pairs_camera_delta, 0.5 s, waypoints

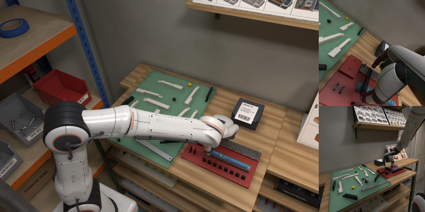R 231 149 1019, 10 65 75, 52 -68 51, 62, tips 21 9 177, 21 121 178, 9 64 89, -15 61 80, -32 60 73. Base. Camera 1801, -9 -69 -71

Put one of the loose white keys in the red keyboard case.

position x=-3 y=-18 z=-18 rotation rx=+0.0 ry=-0.1 rz=+0.1 grip=+4 thumb thumb_x=+0 thumb_y=-2 thumb_z=+0 index index_x=+0 index_y=+5 index_z=+0 middle middle_x=+0 middle_y=-2 middle_z=+15 ring ring_x=+0 ring_y=-4 ring_z=+12 little little_x=+2 little_y=-4 little_z=+9 | base forward=+0 left=+0 turn_left=+0.0
